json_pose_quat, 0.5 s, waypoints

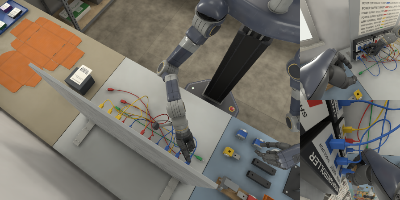R 591 10 175, 65 76 -11, -15 -1 -99, 0, tips 11 38 124, 15 60 127, 7 45 63, -10 43 56, -22 42 51. L 420 222 274, -2 -62 -79, -95 25 -17, 12, tips 15 -27 125, 15 -66 125, 6 -43 74, -10 -40 66, -22 -39 59. Base. Camera 736 -63 1056, -31 -23 -92, -54 84 -3
{"right": {"position": [0.591, 0.010, 0.175], "rotation": [0.638, -0.683, 0.296, -0.196], "gripper": 0.000, "thumb": [0.011, 0.038, 0.124], "index": [0.015, 0.060, 0.127], "middle": [0.007, 0.045, 0.063], "ring": [-0.010, 0.043, 0.056], "little": [-0.022, 0.042, 0.051]}, "left": {"position": [0.420, 0.222, 0.274], "rotation": [0.200, 0.554, -0.766, 0.258], "gripper": 0.012, "thumb": [0.015, -0.027, 0.125], "index": [0.015, -0.066, 0.125], "middle": [0.006, -0.043, 0.074], "ring": [-0.010, -0.040, 0.066], "little": [-0.022, -0.039, 0.059]}, "base": [0.000, 0.000, 0.000]}

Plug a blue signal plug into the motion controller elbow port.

{"right": {"position": [0.606, 0.009, 0.179], "rotation": [0.643, -0.680, 0.288, -0.200], "thumb": [0.019, 0.072, 0.107], "index": [0.023, 0.022, 0.106], "middle": [0.007, 0.045, 0.064], "little": [-0.022, 0.041, 0.051]}, "left": {"position": [0.422, 0.221, 0.273], "rotation": [0.202, 0.553, -0.766, 0.259], "index": [0.015, -0.067, 0.126], "little": [-0.021, -0.039, 0.059]}}
